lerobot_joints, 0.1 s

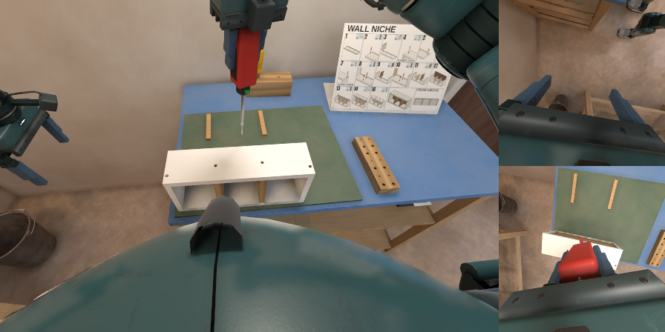R joints 93 19 -71 84 -94 100 -138, 513 -37 1184, 15 13 -98, 39 -92 -6, 42. L joints 83 70 -90 94 -92 84 -66, 457 402 1009, 1 -1 -100, -100 2 -1, 110. Torso joints 487. Base. Head -6 54. Camera 102 -8 1406, 59 -6 -81, -10 -99 0
{"right_j1.pos": 93.1, "right_j2.pos": 19.1, "right_j3.pos": -71.2, "right_j4.pos": 84.2, "right_j5.pos": -93.7, "right_j6.pos": 99.6, "right_j7.pos": -137.9, "right_grip.pos": 38, "left_j1.pos": 83.2, "left_j2.pos": 69.6, "left_j3.pos": -89.5, "left_j4.pos": 94.4, "left_j5.pos": -92.4, "left_j6.pos": 83.6, "left_j7.pos": -66.0, "left_grip.pos": 100, "t1.pos": 487.4, "forward.pos": 0.0, "left.pos": 0.0, "turn_left.pos": 0.0, "pan.pos": -5.9, "tilt.pos": 54.0}

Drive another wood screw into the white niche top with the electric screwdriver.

{"right_j1.pos": 93.8, "right_j2.pos": 13.1, "right_j3.pos": -72.1, "right_j4.pos": 86.6, "right_j5.pos": -93.0, "right_j6.pos": 100.0, "right_j7.pos": -137.1, "right_grip.pos": 29, "left_j1.pos": 83.2, "left_j2.pos": 69.7, "left_j3.pos": -89.5, "left_j4.pos": 94.5, "left_j5.pos": -92.4, "left_j6.pos": 83.5, "left_j7.pos": -66.0, "left_grip.pos": 100, "t1.pos": 487.5, "forward.pos": 0.0, "left.pos": -0.2, "turn_left.pos": 0.0, "pan.pos": -5.8, "tilt.pos": 53.9}
